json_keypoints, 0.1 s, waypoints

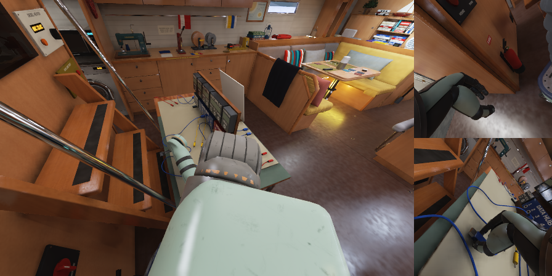R 296 -541 844, -4 -2 -100, 40 -92 0, 4, tips 13 27 104, 14 50 104, 5 37 59. L 133 341 609, 0 -1 -100, -98 17 0, 22, tips 12 -22 104, 18 -57 105, 4 -57 105. Base. Head -75 44. Camera 27 -78 1486, 16 -69 -71, -97 -26 3
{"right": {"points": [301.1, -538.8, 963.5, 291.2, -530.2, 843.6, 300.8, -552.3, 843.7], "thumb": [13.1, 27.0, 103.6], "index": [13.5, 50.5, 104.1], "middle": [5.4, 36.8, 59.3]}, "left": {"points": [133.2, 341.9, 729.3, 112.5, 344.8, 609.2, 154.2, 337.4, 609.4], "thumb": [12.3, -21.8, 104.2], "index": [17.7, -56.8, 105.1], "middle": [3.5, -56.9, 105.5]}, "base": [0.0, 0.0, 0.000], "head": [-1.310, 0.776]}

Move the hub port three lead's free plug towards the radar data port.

{"right": {"points": [301.2, -539.1, 962.9, 292.1, -532.5, 843.0, 300.1, -550.8, 843.1], "thumb": [14.1, 40.2, 99.3], "index": [15.3, 38.8, 100.0], "middle": [5.4, 36.8, 55.4]}, "left": {"points": [133.5, 340.4, 729.4, 112.4, 344.7, 609.4, 154.6, 337.3, 609.3], "thumb": [12.4, -21.7, 104.2], "index": [17.7, -57.6, 105.3]}, "base": [0.0, 0.2, 0.000], "head": [-1.303, 0.777]}
